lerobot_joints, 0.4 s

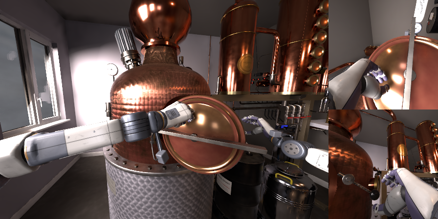R joints -50 104 51 81 109 12 22, 689 -529 1364, 89 33 -31, 43 -43 79, 62, tips 15 8 125, 21 85 125, 4 86 125, -12 86 122, -28 88 109. L joints 113 23 -85 100 -142 22 -153, 565 -149 1435, 80 -48 -37, 20 78 -59, 10, tips 15 -34 124, 21 -58 125, 4 -60 125, -12 -60 122, -28 -62 109. Torso joints 768. Base. Camera 142 -10 1540, 98 -11 -13, -11 -99 0
{"right_j1.pos": -49.9, "right_j2.pos": 103.7, "right_j3.pos": 51.3, "right_j4.pos": 81.3, "right_j5.pos": 108.7, "right_j6.pos": 11.6, "right_j7.pos": 22.5, "right_grip.pos": 65, "right_thumb_x.pos": 15.1, "right_thumb_y.pos": 8.2, "right_thumb_z.pos": 124.5, "right_index_x.pos": 21.0, "right_index_y.pos": 85.4, "right_index_z.pos": 125.4, "right_middle_x.pos": 4.0, "right_middle_y.pos": 85.6, "right_middle_z.pos": 125.2, "right_ring_x.pos": -12.4, "right_ring_y.pos": 86.0, "right_ring_z.pos": 121.7, "right_little_x.pos": -27.8, "right_little_y.pos": 87.9, "right_little_z.pos": 109.5, "left_j1.pos": 113.1, "left_j2.pos": 22.7, "left_j3.pos": -85.2, "left_j4.pos": 99.6, "left_j5.pos": -142.5, "left_j6.pos": 21.8, "left_j7.pos": -152.5, "left_grip.pos": 10, "left_thumb_x.pos": 15.0, "left_thumb_y.pos": -34.3, "left_thumb_z.pos": 124.3, "left_index_x.pos": 21.1, "left_index_y.pos": -57.9, "left_index_z.pos": 125.1, "left_middle_x.pos": 4.1, "left_middle_y.pos": -60.1, "left_middle_z.pos": 125.4, "left_ring_x.pos": -12.5, "left_ring_y.pos": -60.4, "left_ring_z.pos": 121.8, "left_little_x.pos": -27.8, "left_little_y.pos": -62.1, "left_little_z.pos": 109.0, "t1.pos": 767.7, "forward.pos": 0.0, "left.pos": 0.0, "turn_left.pos": 0.0}

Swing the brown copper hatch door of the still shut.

{"right_j1.pos": -50.4, "right_j2.pos": 104.0, "right_j3.pos": 51.6, "right_j4.pos": 80.8, "right_j5.pos": 107.6, "right_j6.pos": 11.7, "right_j7.pos": 23.7, "right_grip.pos": 65, "right_thumb_x.pos": 15.2, "right_thumb_y.pos": 8.5, "right_thumb_z.pos": 124.5, "right_index_x.pos": 21.0, "right_index_y.pos": 85.7, "right_index_z.pos": 125.7, "right_middle_x.pos": 4.0, "right_middle_y.pos": 85.2, "right_middle_z.pos": 125.3, "right_ring_x.pos": -12.5, "right_ring_y.pos": 85.9, "right_ring_z.pos": 121.7, "right_little_x.pos": -27.8, "right_little_y.pos": 87.9, "right_little_z.pos": 109.5, "left_j1.pos": 110.7, "left_j2.pos": 10.2, "left_j3.pos": -85.4, "left_j4.pos": 82.1, "left_j5.pos": -147.8, "left_j6.pos": 27.5, "left_j7.pos": -152.3, "left_grip.pos": 15, "left_thumb_x.pos": 14.6, "left_thumb_y.pos": -34.5, "left_thumb_z.pos": 123.8, "left_index_x.pos": 21.1, "left_index_y.pos": -67.9, "left_index_z.pos": 127.0, "left_middle_x.pos": 4.1, "left_middle_y.pos": -59.8, "left_middle_z.pos": 125.4, "left_ring_x.pos": -12.5, "left_ring_y.pos": -60.3, "left_ring_z.pos": 121.8, "left_little_x.pos": -27.7, "left_little_y.pos": -62.1, "left_little_z.pos": 109.0, "t1.pos": 767.7, "forward.pos": 0.0, "left.pos": -0.1, "turn_left.pos": 0.0}
